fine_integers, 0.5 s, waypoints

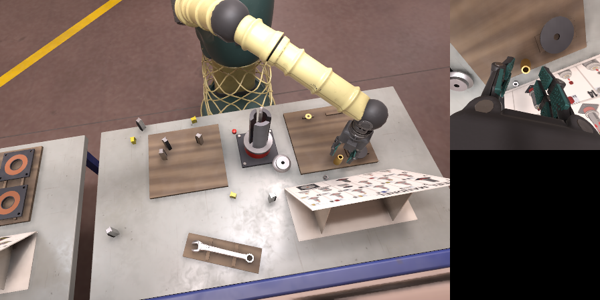R 818 269 96, 1 -1 -100, 64 77 0, 50. Base. Camera 1199 -154 993, -46 1 -89, 13 99 -6
81767,26874,9614,10722,29410,-30,4963,0,0,0

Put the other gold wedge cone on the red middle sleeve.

81811,26958,4307,10723,29412,-31,4961,-15,1,-1
